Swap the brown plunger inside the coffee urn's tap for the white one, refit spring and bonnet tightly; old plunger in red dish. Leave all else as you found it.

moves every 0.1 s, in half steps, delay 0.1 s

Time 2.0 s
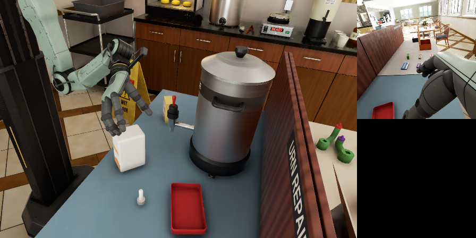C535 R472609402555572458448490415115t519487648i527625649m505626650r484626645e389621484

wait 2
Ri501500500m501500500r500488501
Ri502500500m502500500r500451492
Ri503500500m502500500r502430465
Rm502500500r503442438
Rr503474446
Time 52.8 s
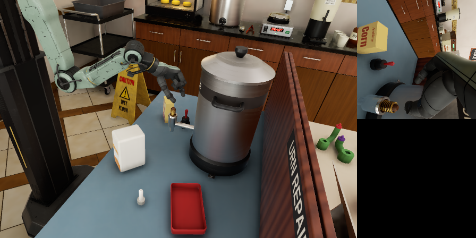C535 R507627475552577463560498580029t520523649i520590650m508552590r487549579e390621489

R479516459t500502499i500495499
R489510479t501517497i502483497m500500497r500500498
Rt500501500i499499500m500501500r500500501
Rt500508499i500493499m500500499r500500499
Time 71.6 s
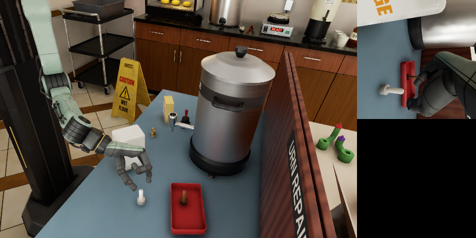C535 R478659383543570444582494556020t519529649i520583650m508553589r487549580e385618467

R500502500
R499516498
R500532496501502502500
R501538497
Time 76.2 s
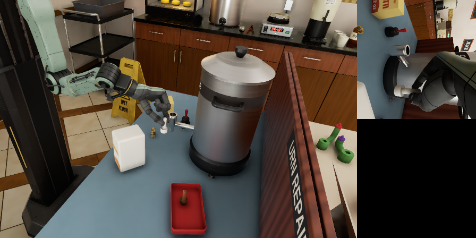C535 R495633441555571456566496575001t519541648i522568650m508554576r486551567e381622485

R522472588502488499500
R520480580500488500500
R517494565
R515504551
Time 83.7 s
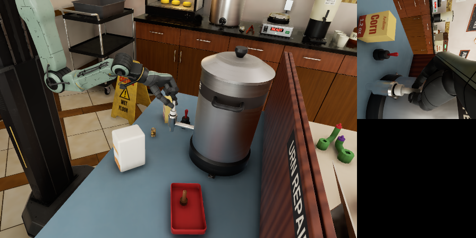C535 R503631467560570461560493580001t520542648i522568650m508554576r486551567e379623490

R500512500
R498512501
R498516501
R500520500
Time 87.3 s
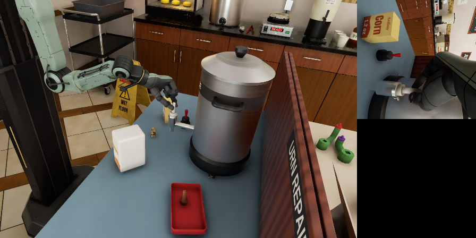C535 R503634468560570461559494581000t519542648i522569650m508554576r486551567e379623490

R500508500
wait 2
Rt506518494i503482493r500500501
Rt506522492i504477491
R499510498
R499514498t506523492
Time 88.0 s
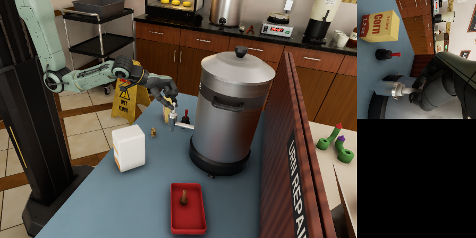C535 R503634468561569461559494580000t519543648i522568650m508554576r486551568e378623491

R501518497t507522492r500500499
R501522497
R500526500
R500528500
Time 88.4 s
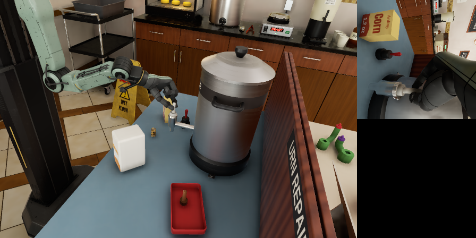C535 R503634467561568461559493580000t518543648i522569650m508554576r486551567e378623491

R504502498500500500500t504521492i504476490
R501500497501500502500
hold
hold
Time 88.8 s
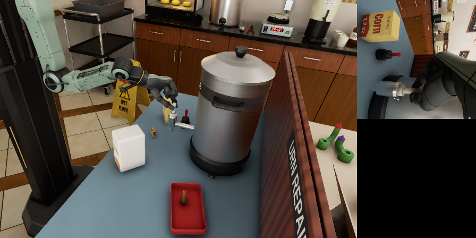C535 R503635468561569461559493580000t518543647i521569650m508554576r486551567e377623491

hold
hold
R501502497501500502500
R498502496504500500500t504517494i504479492
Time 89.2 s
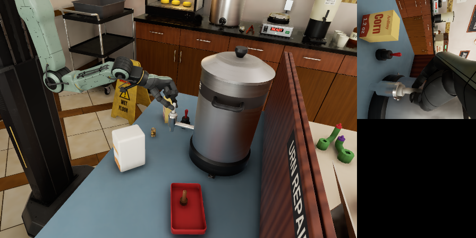C535 R503634468561569461559493580000t518544647i522569650m508554576r486551567e377623491

R497500495507502496500t503514495i503482493
Rt503512496i502484494
R496502497502500499500t502511497i501485495
Rt502510497i502486495
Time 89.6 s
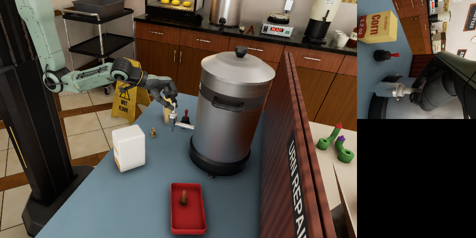C535 R503634467562569463560489580000t518543647i522569650m508554576r486551567e377623491

Ri502487496
R498500496502500499500t503509498
R497500495508500494500t503508498i502487496
R498500492513500491500i502487496
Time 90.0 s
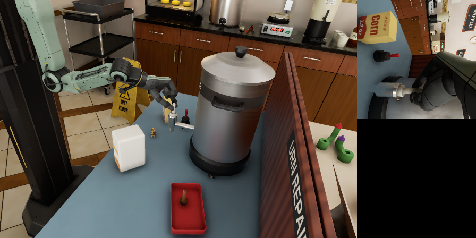C535 R503634467563569465559487580000t518543648i521570651m508554576r486551567e377623491

hold
Ri502488496
hold
R500500500
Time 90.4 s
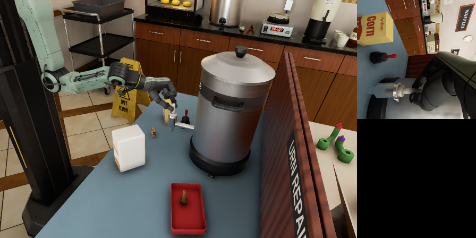C535 R503634467565569468559481579000t518542648i522569650m508554576r486551567e375623491

hold
R500500504495500498500
R499500507490500498500
R499504507
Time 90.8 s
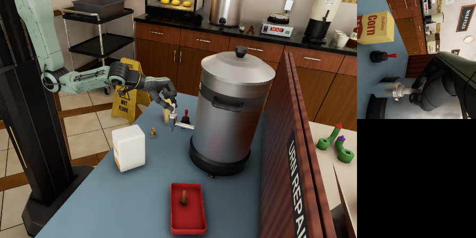C535 R503634467565568466559483579001t518542648i522569650m508554576r486551567e375623491

R498510505
R500514504
R500516504
R501498502500500500500
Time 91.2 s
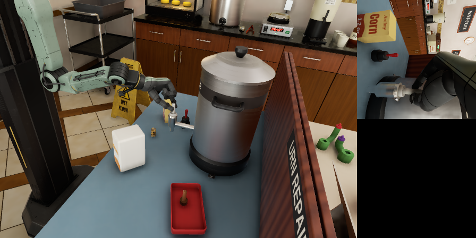C535 R503635467566566465559484579000t516542648i522568650m508554576r486551567e374623492

hold
hold
Ri501491497
hold
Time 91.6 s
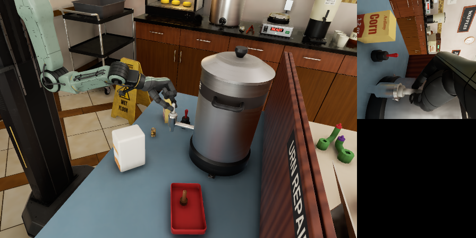C535 R503635467566567465559484579001t517541648i522568650m508554576r486551567e374623492

hold
R501500502t502506499i501495499
R499500503t500501500i500499500
Rt500499500i500501500
hold
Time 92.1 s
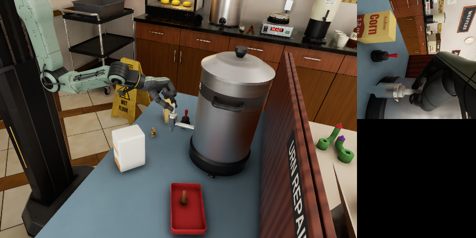C535 R503635468566567465559484579003t516540649i522569651m508554576r486551567e374623492

Rt501500500i500501500
Rt501500500i500501500
Rt501496500i499504500
Rt502492500i499509500m500501504r500498505
Rt502492500i499509500m500498508r500497507
Rt502497500m500499505r500497508
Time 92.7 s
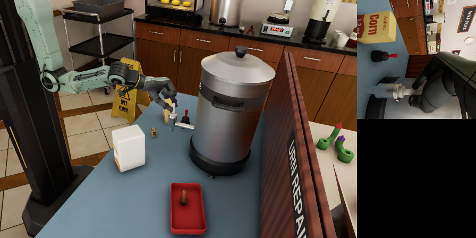C535 R503635468566567465559484580009t517535649i521573650m509554577r487551568e374623492

Rm499499507r500499507
Rm499500506r500500505
Rm500500506
Rr500500502
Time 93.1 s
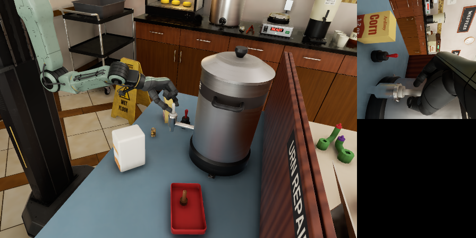C535 R503635468566567465559484580015t519532649i521580650m508553586r487548578e374623492

Rm500500502
hold
hold
R500476500
R500454500501500502500
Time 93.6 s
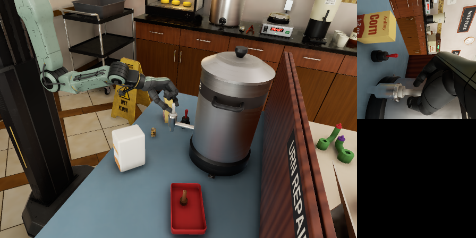C535 R503634468566567465559484579015t519532649i521580650m508553590r487548580e374623492

R502456499504500504500
R502470499508502507500
R503478496516504514500
R504484496524506521500
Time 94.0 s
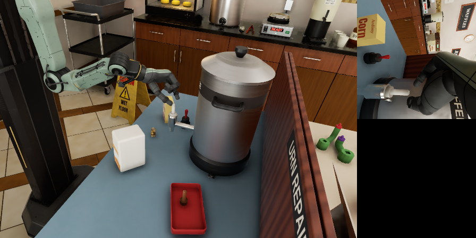C535 R503626468562571467560483578015t519532649i521580650m508553590r487548580e378623490

R506486495528506524500
R506488495528506524500
R506488495528506524500
R504488496528506524500
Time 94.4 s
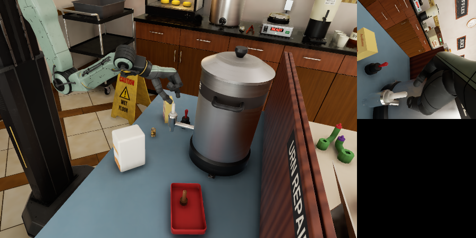C535 R503624467547586481567479571015t519532649i521580650m508553590r487548580e389621485

R504488496528506524500
R505488493528506524500
R505488493527506522500
R506488495527506522500
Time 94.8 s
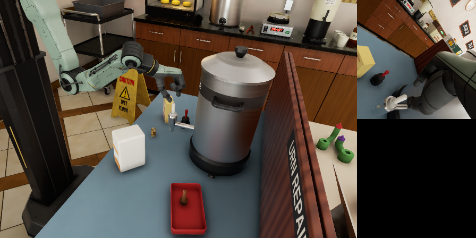C535 R503621467530595499574477563015t519532649i521580650m508553590r487548580e400617478

R506490495526506525500
R506492495525506523500
R503494496515504512500
hold
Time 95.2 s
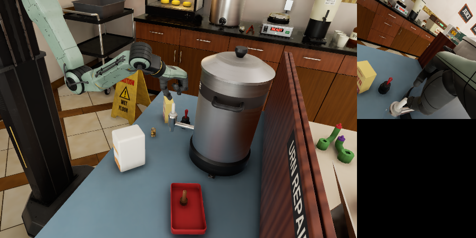C535 R504620466514597517581479555015t519532649i521580650m508553590r487548580e408613472

R498498501500500500500
hold
Ri500501500
Rt518506500i500509501m500499505r500500501
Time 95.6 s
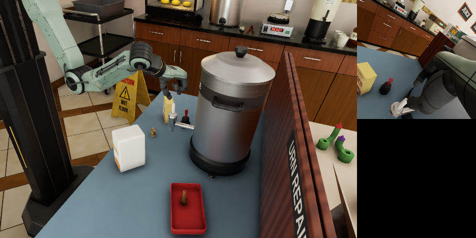C535 R504619466514597518581479555015t519532649i521580650m508553590r487548580e409612472

Rt547529490i501545496m498511536r500499518
Rt559551473i503570482m496562560r496531556
Rt542566454i511573468m494615535r492592555
R500500500t503567447i510541476m500611496r492616519
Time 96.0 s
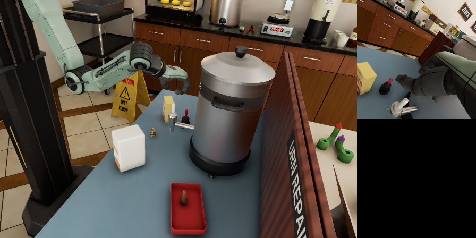C535 R504619466514597518581479555025t577569632i522638641m504588646r484560624e409612472

Rt489542465i509517486r495592478
Rt492516486i505507493m503520485r499531484
Rt501497503i499493507m501500500r500506495
Rt497482513i490455529m499450522r501470518
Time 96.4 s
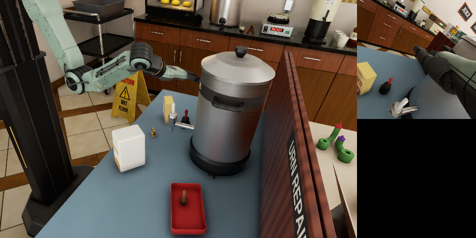C535 R504619466514597518581479555033t576621589i534668620m506678628r478667624e409612472

Rt484467517i489415532m500394505r504419515
Rt469454509i494407516m502389460r508390474
Rt460453494i499439501m503433445r508418443
Rt472467491i501475497r504467445
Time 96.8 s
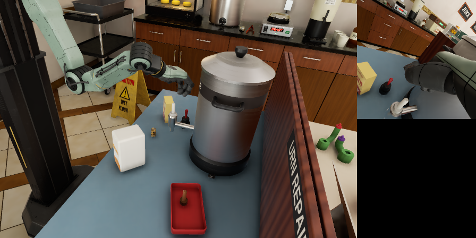C535 R504619466514597517581479555000t551581606i522575653m507560616r484562622e409612472

Rt484481494i500494499m501497490
Rt493495496i500497499m500499493r500500491
Rt497498498i500496499
R499504498t498498498i501495499m500500496
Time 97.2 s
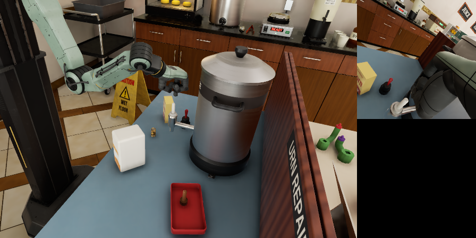C535 R504619466514597518581479555000t529555598i522563650m508552592r486548580e409612472

R496508496
R496510496
R496510496
R496510496
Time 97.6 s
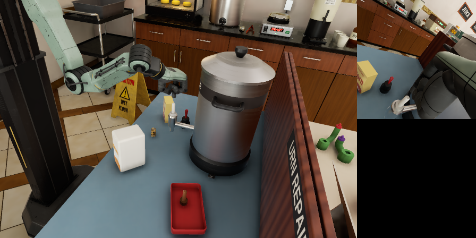C535 R503621465514597518581479555000t527553596i523558649m508552590r487548580e408613472

R497510495
R498510496
R496510497
R497510499
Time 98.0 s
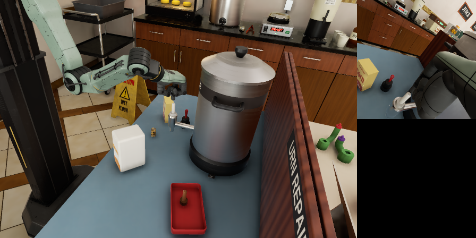C535 R502623465514597518581478555000t527553596i523558649m508552590r487548580e407613472

R499510498
R499512498
R499510498
R498506501
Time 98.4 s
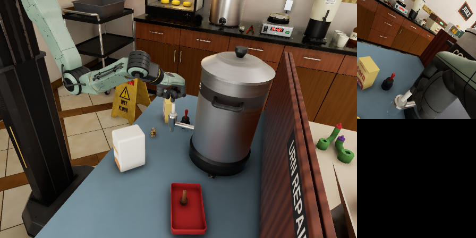C535 R502626464514597518581479555000t527553596i523558649m508552590r487548580e406614472

hold
hold
R502498499
R507500501
R513502504
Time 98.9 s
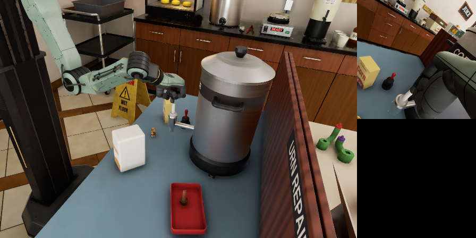C535 R502626464514597518581479555000t527553596i523558649m508552590r487548580e405614473

hold
hold
hold
hold
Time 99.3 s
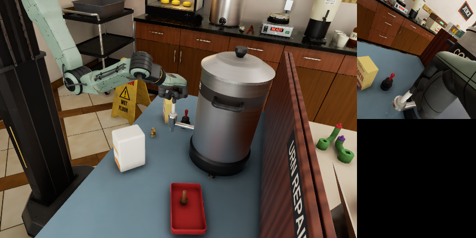C535 R504627465514597517581479555000t527553596i523558649m508552590r487548580e406614472

R500506500
R500512500
R501514502
R501516502i500498499
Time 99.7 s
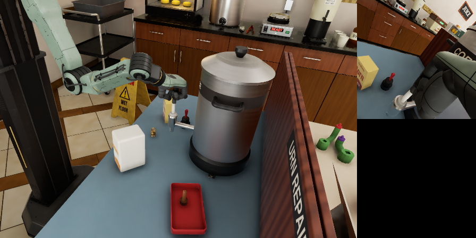C535 R504627465514597518581478555000t527553596i523558649m508552590r487548580e406614473

R499520503i500498499
R499526503i500498499
R501528502i500499500
R500530500
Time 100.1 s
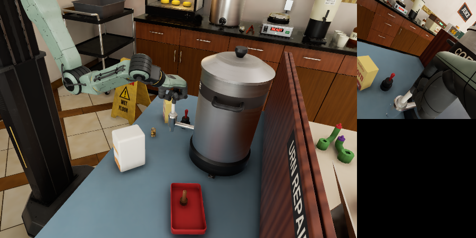C535 R504628465515597518581477555000t527553596i523556648m508552590r487548580e406614473

R500530500i500499500
R500530500i499503501
R500530500i499504501
R500530500i499505501
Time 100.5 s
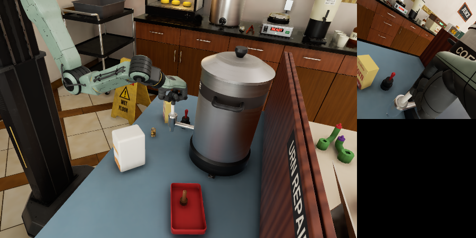C535 R504629465515597518581477555000t527552597i524554648m508552590r487548580e405614473

R500530500
R500530500i499504501
Ri499505501
R499528503
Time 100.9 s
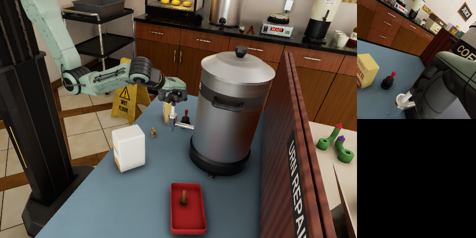C535 R504631465515597518581477555000t527552597i523555648m508552590r487548580e405614473

hold
R501526502i499506502
hold
Ri499507502
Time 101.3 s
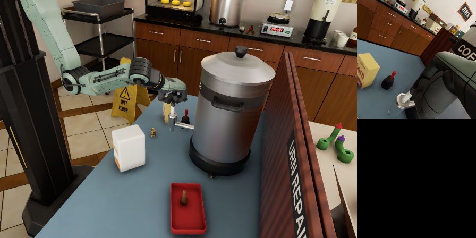C535 R504631465515597518581478555000t527552597i523555648m508552590r487548580e405614474

hold
hold
hold
R503528501i499507502
R503530501
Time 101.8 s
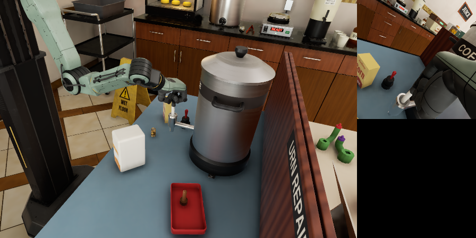C535 R504631465515597518581478555000t527552597i523557649m508552590r487548580e405614474

R504530503
R504530503
R501530502i498507502
R501530502
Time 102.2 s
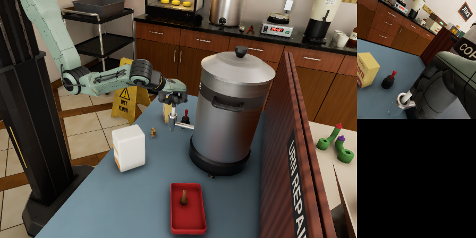C535 R504633466515597518581478555000t527552597i523557649m508552590r487548580e405614474

R501530502
R500532500
R500534500
hold
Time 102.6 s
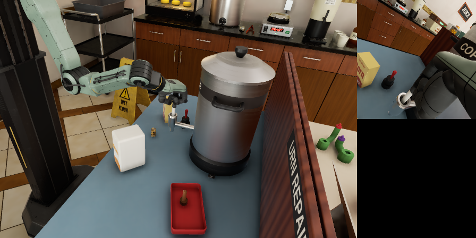C535 R504633466516597518580477555000t527553597i523558649m508552590r487548580e404615474

R501536502
hold
R500538500
Ri499505501
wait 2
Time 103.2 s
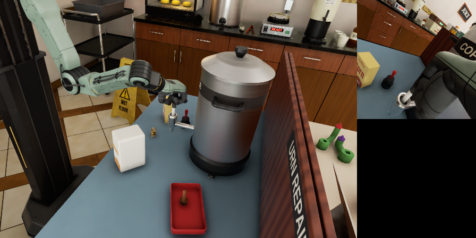C535 R504633465516597518580477555000t527553597i523557649m508552590r487548580e404615474

Ri499507502
R504500500499500503500i498508502
R501494502500500504500
R496488504496498500500
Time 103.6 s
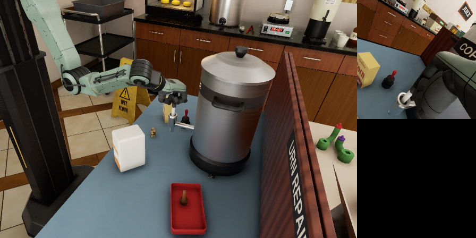C535 R505632465515597518581478555000t527552597i523559649m508552590r487548580e405615474

R480474510488494495500i499502501
R470470515481490489500i500501500
R467480519475488486500i500498499
R469488518474488484500
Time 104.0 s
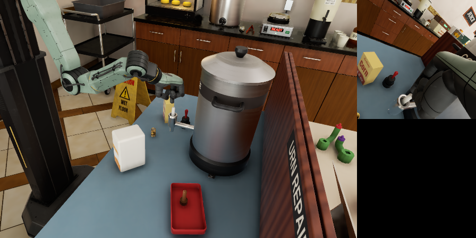C535 R500628467519598508577480561000t527553597i523560650m508552590r487548580e403616476

R471492517474488484500i501496499
R479496511481490489500
R489498505491494496500i500499500
Ri500501500
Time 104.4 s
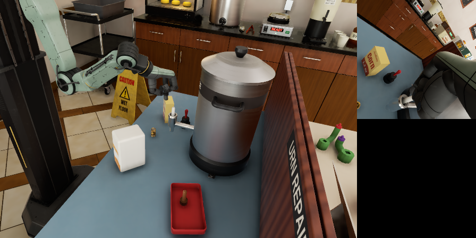C535 R495626470529596494570484570000t527553596i524556649m508552590r487548580e395619481

hold
hold
Ri499502501
Rt500501500
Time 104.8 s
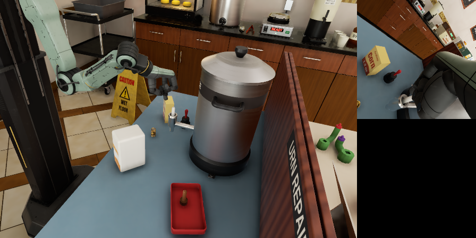C535 R495626470529596493569484570000t527552597i524556648m508552590r487548580e395619481

Rt499501508i498512503
Rt498492533i497533505
Rt494464550i496552503
Rt494442540i498551499
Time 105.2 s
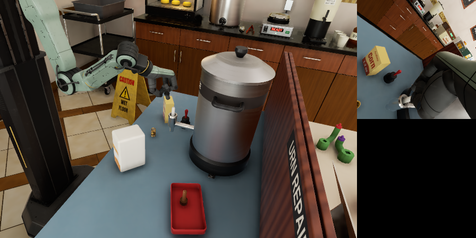C535 R495626470529596493569484570000t526550619i521575653m508552590r487548580e395619481

Rt495445517i499540494
Rt498469501
Rt499487498i500511497
hold
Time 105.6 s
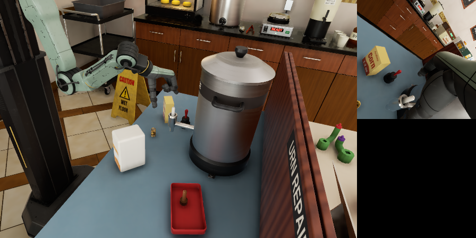C535 R495626470529596493569484570076t520490648i519619650m508552590r487548580e395619481

hold
hold
R484512508496494496500t500501501i500498501
R468526516491488491500t500505501i500494501
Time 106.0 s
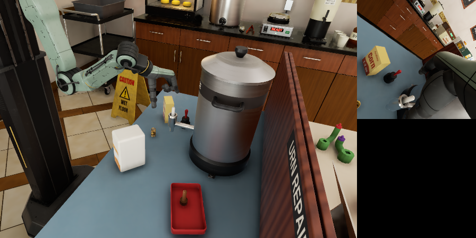C535 R495626470529595493569484571082t519487648i520625649m508552590r487548580e395619481

R455540523487482487500t500508501i500492501
R451552523483476484500t500510501i500491501
R456562520482476482500t501509500i500491500
R465568515482476482500i500490500
